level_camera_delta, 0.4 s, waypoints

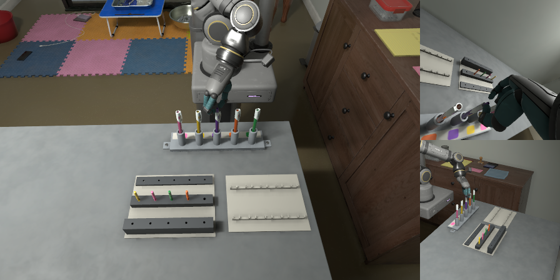R 7 458 453, -6 100 -8, -63 -10 -77, 7, tips 14 26 90, 15 53 92, 5 37 62. Base. Camera 602, -1 79 62, 100 2 0

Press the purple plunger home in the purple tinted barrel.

R500498500500500500497t500503500i500496500m500500500 B500500500
